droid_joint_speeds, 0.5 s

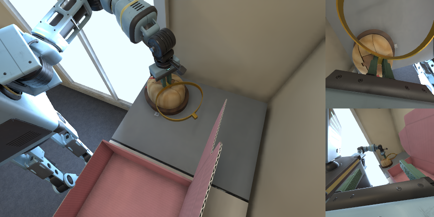R joints 74 32 -22 106 -50 75 -21, 396 -97 1323, -25 97 -7, 95 23 -21, 110. L joints 77 122 -78 110 -80 70 -13, 196 638 1010, 5 1 -100, -3 -100 -1, 14. Torso joints 485. Base. Camera 583 386 1596, -44 25 -86, 58 81 -6

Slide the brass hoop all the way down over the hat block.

[-0.02, 0.00, 0.00, 0.00, 0.00, 0.00, -0.01, 0.00, -0.07, 0.18, 0.01, 0.38, -0.10, -0.10, 1.12, 1.00, 0.003, 0.000, 0.000, 0.000]
